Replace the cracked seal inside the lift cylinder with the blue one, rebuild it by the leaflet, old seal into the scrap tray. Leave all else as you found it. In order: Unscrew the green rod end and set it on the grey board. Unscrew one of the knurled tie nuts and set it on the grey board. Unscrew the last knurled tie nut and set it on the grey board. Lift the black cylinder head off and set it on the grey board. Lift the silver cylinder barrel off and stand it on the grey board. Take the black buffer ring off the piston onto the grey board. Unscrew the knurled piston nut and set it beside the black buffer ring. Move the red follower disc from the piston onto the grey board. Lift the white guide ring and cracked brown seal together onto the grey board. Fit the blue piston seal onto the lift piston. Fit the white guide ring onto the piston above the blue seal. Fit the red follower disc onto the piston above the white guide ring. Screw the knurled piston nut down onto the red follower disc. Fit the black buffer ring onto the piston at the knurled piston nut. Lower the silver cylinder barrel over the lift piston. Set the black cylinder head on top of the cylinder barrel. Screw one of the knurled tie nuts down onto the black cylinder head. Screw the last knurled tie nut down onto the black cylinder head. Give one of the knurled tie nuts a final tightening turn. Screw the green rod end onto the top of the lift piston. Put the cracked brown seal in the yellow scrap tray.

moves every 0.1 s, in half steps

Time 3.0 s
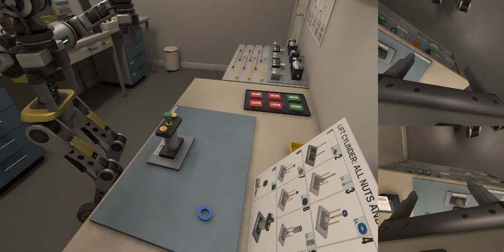C537 R420561365500600500494500600110e351519347 L440559469500600500494500600110e416522535

hold
R500494500 L500494500
R500480500e500482500 L500480500e500482500
R500464500e500464500 L500464500e500464500
R500452500e500454500 L500454500e500454500
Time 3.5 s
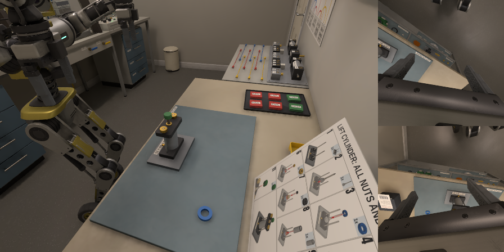C537 R420555365500600500494500600110e351515347 L440554469500600500494500600110e416518535

R500452500e500454502 L500452500e498454500
R500456500e500458502 L500454500e498456500
R500466500e500464498 L500466500e502464500
Re499476496 L500484500e504478503
hold
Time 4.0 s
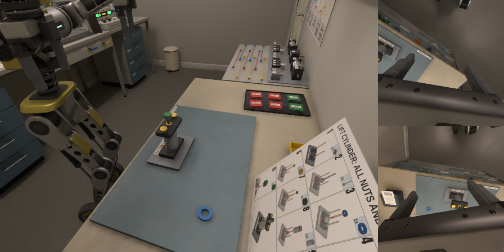C537 R420547365500600500494500600110e351505347 L440545469500600500494500600110e416508535

hold
R500498500
hold
hold
R502500498
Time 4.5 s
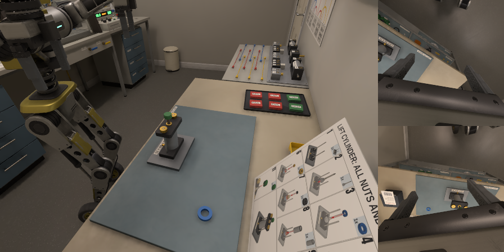C537 R420547365500600500494500600110e351505347 L440545469500600500494500600110e417508535

R507500495499502496500
R514502490498504491500
R521502486496506487500
R530502479495510483500
R539502475494512479500
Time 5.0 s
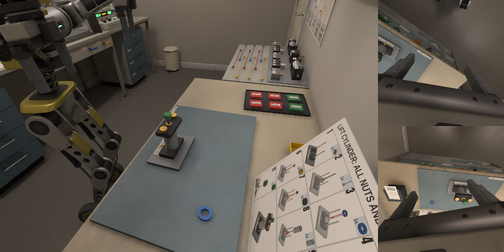C537 R424547362509600497499503600110e350506347 L440545469500600500494500600110e417508535

R547500468493512474500e500520492
R554496463491514470500e498526489
R559492458492514466500e498524491
R565486455491514460500e498524491
R570480452490514455500e498526491
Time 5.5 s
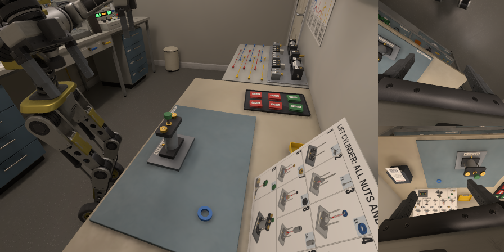C537 R441545350540591486515509598110e350512344 L440545469500600500494500600110e416508535

R574472451488514453500e502528490
R577464449487514451500e504530491
R578454452488510447500e506532491
R578444456486508444500e506534491
R574432463484504442500e510534492
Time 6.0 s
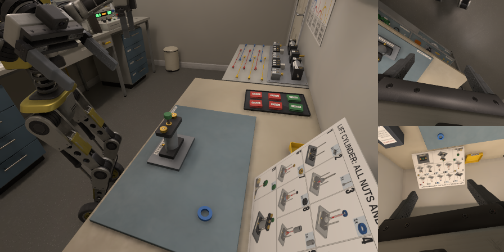C537 R461534337574561471529510595110e352520342 L440545469500600500494500600110e417508535

R572424475483498440500e511532494
R567416488483494440500e515532495
R560410503480488441500e519530495
R555404521478482441500e523530496
R548404539476478443500e527528497
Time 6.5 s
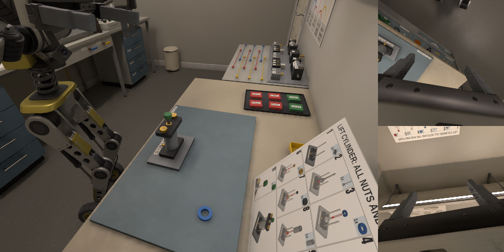C537 R477510337596509474525512596110e357529340 L440545469500600500494500600110e416508535

R539408554476472445500e531526498
R531414571475466449500
R524426588474460454500
R517442605471454462500
R510462618465452471500
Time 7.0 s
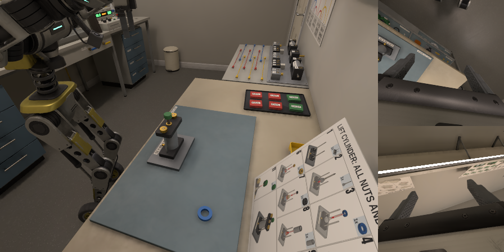C537 R484491360593467513498531595110e366535341 L440545469500600500494500600110e416508535

R505482627459452480500
R500504632456450488500
R496528642448446496500e547496509
R496554629446452508500e545500510
R496576607444462516500
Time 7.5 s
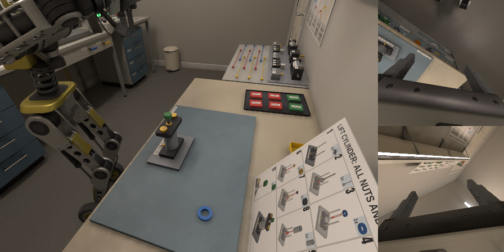C537 R485498394575481563463566565110e377536343 L440545469500600500494500600110e416508535

R496588587441468520500
R498596567440474525500
R500600541438482529500
R501600516437490531500
R501596492439500531500
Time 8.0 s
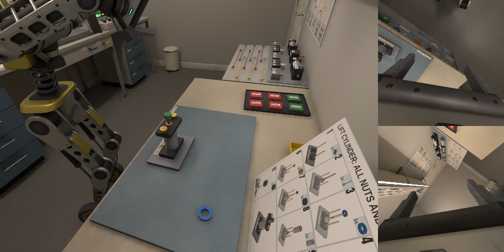C537 R484521406561532572438576519110e387532347 L440545469500600500494500600110e416508535

R504584470439508531500
R503570452441514532500
R501554439444522528500e521466516
R501538431447526525500e515466515
R498522424449528521500
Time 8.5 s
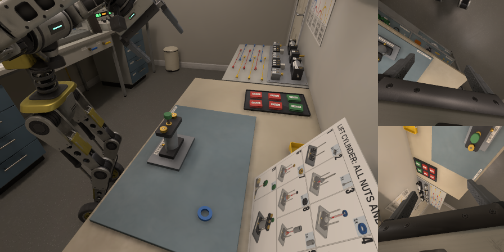C537 R485539391553580529418556493110e393524351 L440545469500600500494500600110e417508535

R494510422454530518500 L500500500
R492498423459532515500
R491488429461532511500
R490482435466532508500
R488478443471530505500
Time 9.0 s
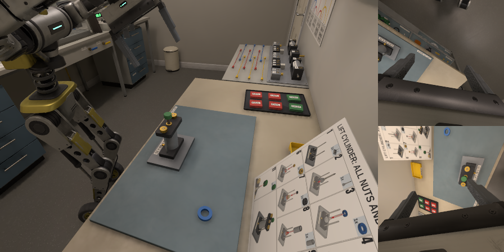C537 R482537372544588484411545501110e396518355 L440545469500600500494500600110e416508535

R487476451475526503500
R487478461479522502500
R487480469484518501500
R490484476487512502500
R495490485492508500500
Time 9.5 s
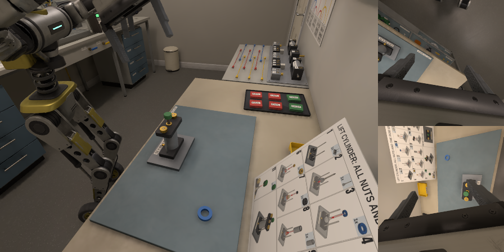C537 R479532363539585464411544509110e397515357 L440545469500600500494500600110e416508535

R497496493496504499500
R498498498
hold
hold
hold
R488520518505500507500
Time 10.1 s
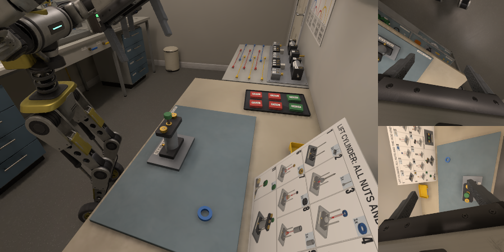C537 R479531362538584462411545510110e397514357 L440545469500600500494500600110e416508535

R473540538512498512500e495504495
R460558551517498517500
R452566558519498520500
R449572566522496524500
R449574568522496524500
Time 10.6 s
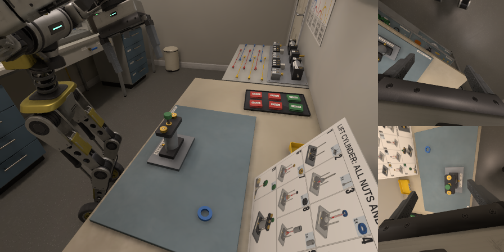C537 R470544374527593474406531513110e396518355 L440545469500600500494500600110e416508535

R449572566522498524500
R451570564522498524500
R454564561520496522500
R457556553519496518500
R466544542515498515500
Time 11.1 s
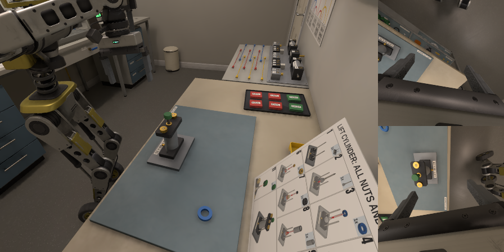C537 R456564392506600494401507514110e396524353 L440545469500600500494500600110e416508535

R473534534512500512500
R486520520507500507500
R495508507
hold
R500500500
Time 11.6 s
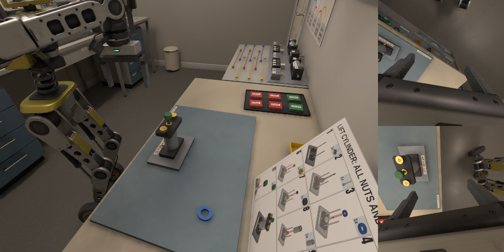C537 R452569397500600500401500514110e396526353 L440545469500600500494500600110e416508535

B501500500
B509500496
B522500490
R504502499 B538499483
B550499478
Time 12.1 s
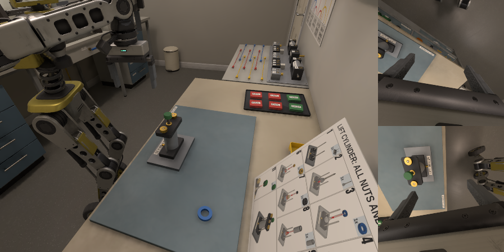C537 R461569394501600500401501517110e402526352 L451545466500600500497500600110e427508533

L504502499 B557499476
B557499475
R498500500 B552499477
B542499481
R498498500 B528499488
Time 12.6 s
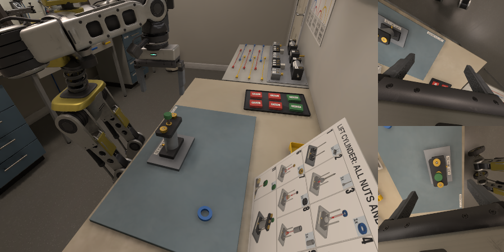C537 R482569384500600500403500525110e419526348 L478546457500600500505500600110e460508526

R498498502 B512500494
hold
hold
hold
hold
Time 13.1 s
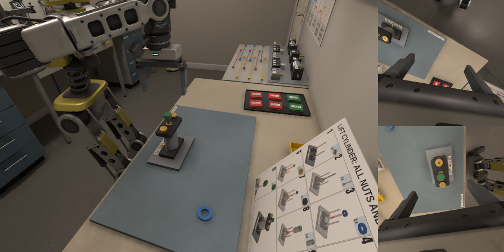C537 R482569384500600500403500526110e421526347 L479545457500600500506500600110e464508525

hold
hold
R500516500500500500477
R500534500500500500460
R500556500500498500460
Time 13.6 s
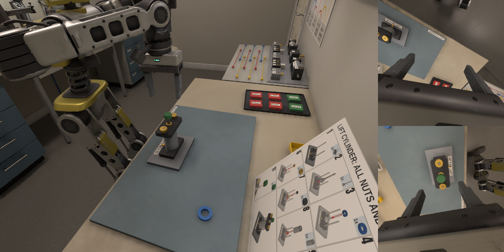C537 R482572384500600500403500526074e421527347 L479545457500600500506500600110e464508525

R500568500500498500465
R500558500
R500538500
R500518500
R500506500
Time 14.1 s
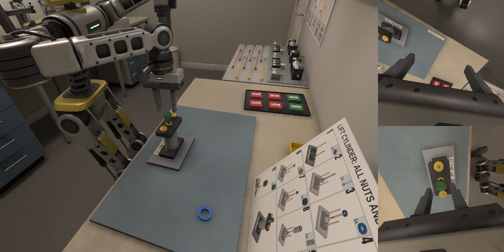C537 R482585384500600500403500525039e421531346 L479545457500600500506500600110e464508525

hold
hold
R500512500
R500526500500498500500
R500528500
R500522500
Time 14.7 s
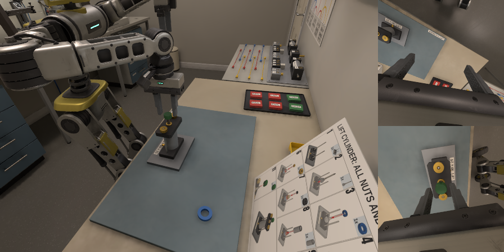C537 R482589384500600500403500524039e421532346 L479545457500600500506500600110e464508525

R500514500
hold
hold
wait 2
R498498498500500500461
hold
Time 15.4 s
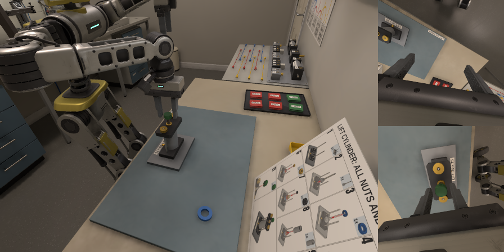C537 R482591384500600500403500524034e421533346 L479545457500600500506500600110e464508525

hold
hold
R500500502500492500500
R500500502500454500500
R500500500500412500500
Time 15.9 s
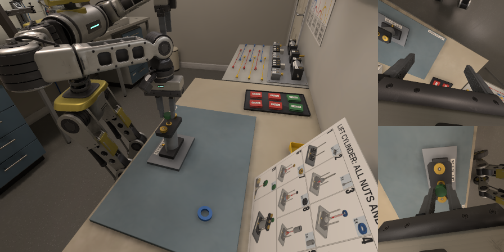C537 R482590384500600500401500510025e421533346 L479545457500600500506500600110e464508525

R500500500502390500500e498494500
R500500500500386500500
R500500500500386500500
R500500500500386500500
R500500500500386500500
